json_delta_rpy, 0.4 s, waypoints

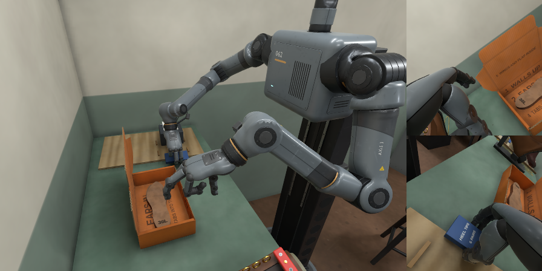R 451 -284 894, -3 -25 -97, 7 97 -25, 49, tips 17 14 124, 27 80 125, 6 80 124, -13 40 59. L 522 193 1112, 20 -12 -97, -97 9 -21, 96, tips 16 13 122, 29 -105 124, 6 -107 124, -13 -40 67. Base. Camera 642 586 1495, -31 -82 -48, -94 34 2

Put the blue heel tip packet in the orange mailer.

{"right": {"position": {"x": -0.1, "y": 0.0, "z": 14.2}, "rotation": {"roll": 0.8, "pitch": -0.5, "yaw": -0.1}, "grip": 0.37, "thumb": {"thumb_x": 1.3, "thumb_y": 14.2, "thumb_z": -1.3}, "index": {"index_x": -0.8, "index_y": -6.2, "index_z": -0.1}, "middle": {"middle_x": 0.0, "middle_y": -8.3, "middle_z": -1.8}, "ring": {"ring_x": 0.0, "ring_y": 1.0, "ring_z": -1.6}}, "left": {"position": {"x": 0.0, "y": -0.1, "z": -0.1}, "thumb": {"thumb_x": 0.2, "thumb_y": -0.4, "thumb_z": 0.7}, "index": {"index_x": -0.1, "index_y": -2.0, "index_z": -0.3}, "middle": {"middle_x": 0.0, "middle_y": -0.6, "middle_z": 0.7}, "ring": {"ring_x": 0.1, "ring_y": 0.4, "ring_z": -0.6}}, "base": {"forward": -0.2, "left": 0.0, "turn_left": 0.0}}
